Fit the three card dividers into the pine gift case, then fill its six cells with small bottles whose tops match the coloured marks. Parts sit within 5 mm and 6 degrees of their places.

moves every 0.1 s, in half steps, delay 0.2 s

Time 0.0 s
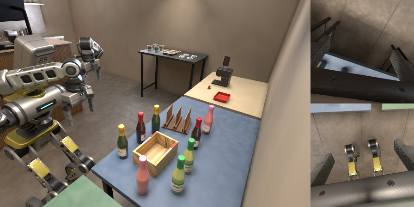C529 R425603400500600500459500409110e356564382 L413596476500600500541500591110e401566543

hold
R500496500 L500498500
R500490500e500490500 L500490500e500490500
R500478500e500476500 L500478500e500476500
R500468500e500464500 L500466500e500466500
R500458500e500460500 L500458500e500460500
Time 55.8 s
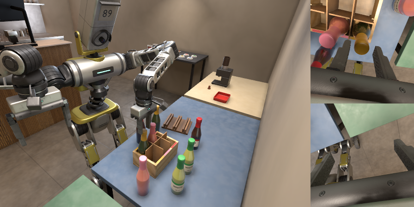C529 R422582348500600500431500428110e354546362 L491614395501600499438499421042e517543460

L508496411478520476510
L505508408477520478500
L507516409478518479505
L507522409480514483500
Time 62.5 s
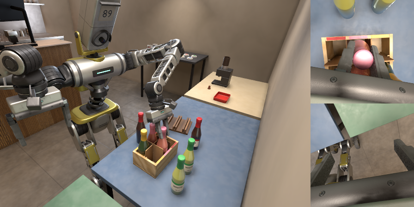C529 R422582348500600500431500428110e354546362 L514624395525591468421500439027e527544473

hold
hold
L500502500500500500514
hold
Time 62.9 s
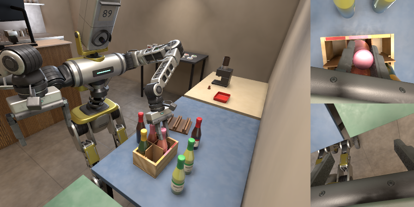C529 R422582348500600500431500427110e354546362 L514625395525591468421500439027e527544473

hold
hold
L500498500
L500486500
L500468500
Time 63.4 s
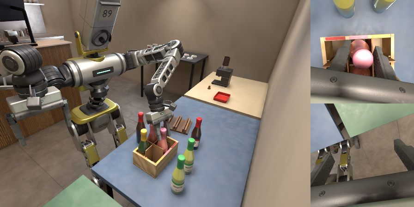C529 R422582348500600500431500427110e354546362 L514625395525591468421500439041e527545473

L501438501501500501500
L507416504
L522418515504500504500
L540436527509500508503
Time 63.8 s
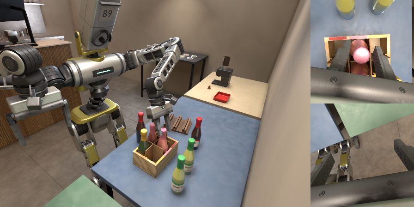C529 R422582348500600500431500428110e354546362 L514615396525591468421500439041e526542475

L566466541516500512500
L583494552522500515510e521514542
L590512559523500516500e521522536
L592514560522500518507e519526529
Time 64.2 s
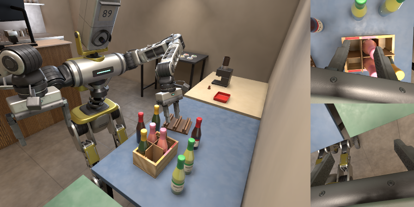C529 R422582348500600500431500427110e354546362 L524604402518595476421500439053e528538484

L592516560522500518500e516528521
L590516559523500516500
L585518556519500512500
L577518549511500508500
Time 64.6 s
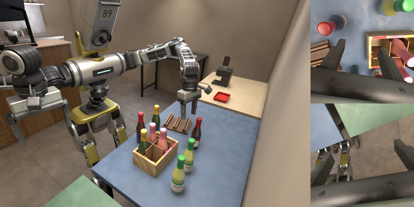C529 R422582348500600500431500427110e354546362 L544607415505600492421499439060e533544491

L556520534507500504500
L533520518
L513514507
hold
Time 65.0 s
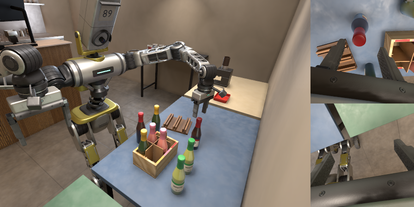C529 R422582348500600500431500428110e354546362 L558611424499600500421499439060e535549492

hold
hold
L500512497
L499530499
L499552499
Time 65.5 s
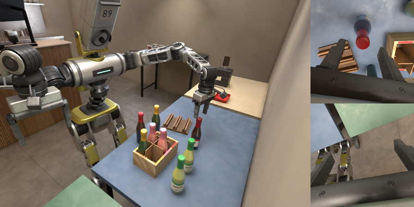C529 R422582348500600500431500428110e354546362 L559612425500600500421500439060e535550492

L500564500
L500558500
L500540500
L500520500
